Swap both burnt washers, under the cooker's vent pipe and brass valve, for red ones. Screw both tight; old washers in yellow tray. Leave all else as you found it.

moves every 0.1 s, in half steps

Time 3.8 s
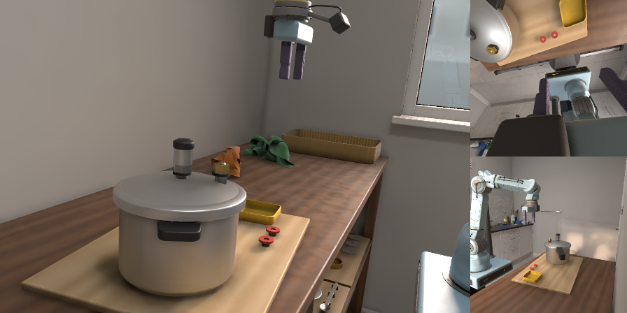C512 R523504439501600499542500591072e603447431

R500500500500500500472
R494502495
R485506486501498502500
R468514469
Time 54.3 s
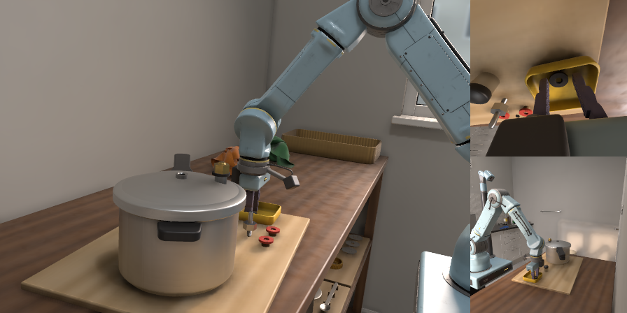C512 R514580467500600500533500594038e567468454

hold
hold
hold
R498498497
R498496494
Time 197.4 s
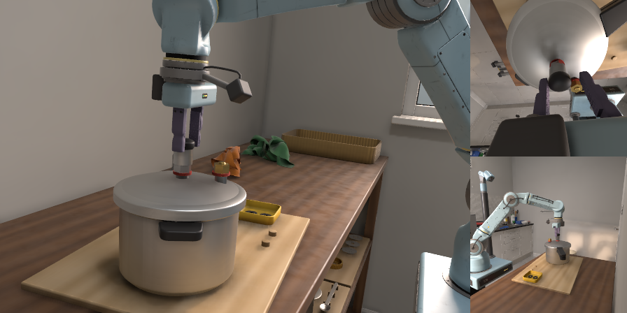C512 R483532399500600500532500595044e562468415

R499490496
R499484498
R500474500
R503466500
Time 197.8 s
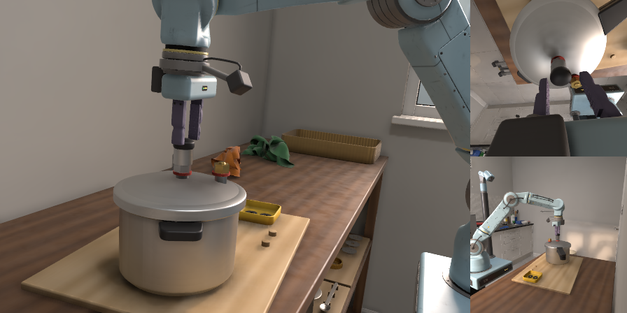C512 R483529398500600500532500595044e562468415

R512454504
R525444504
R539436507
R547432508
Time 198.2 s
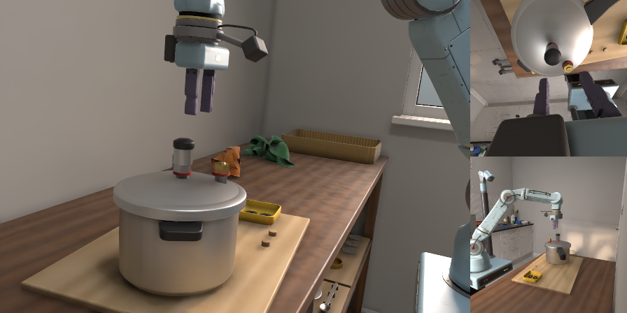C512 R488517399500600500532500595044e568463416

R547438508
R540450508
R529468507
R520484503
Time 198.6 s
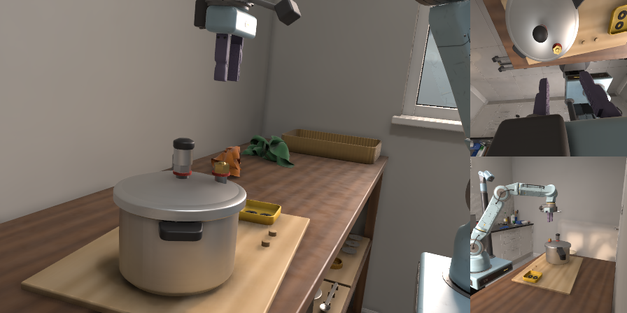C512 R497505401499600500532500595044e577457418

R508496501
hold
hold
hold
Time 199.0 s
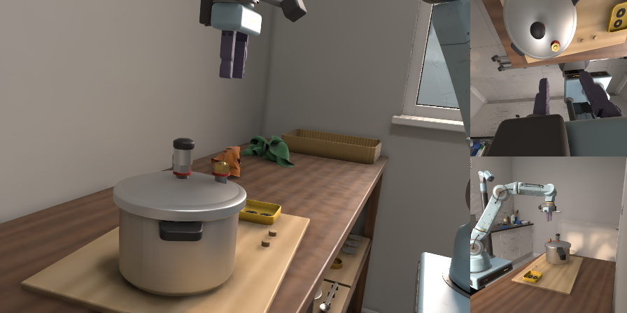C512 R498505401500600500532500595044e578457418

hold
hold
hold
hold
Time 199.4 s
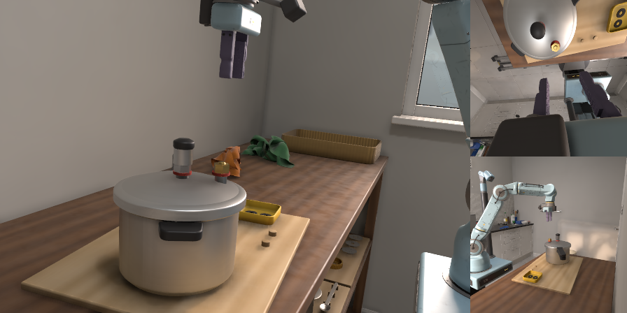C512 R498505401500600500532500595044e578457418

hold
hold
hold
hold
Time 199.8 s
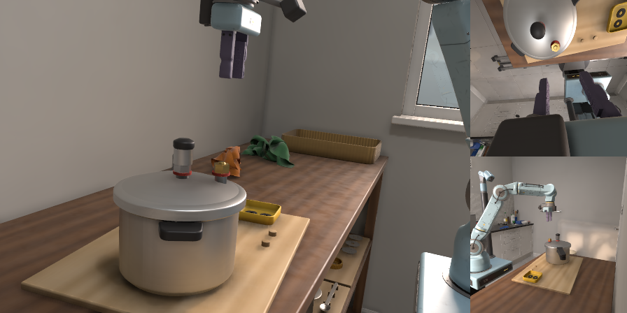C512 R498505401500600500532500595044e578457418

done
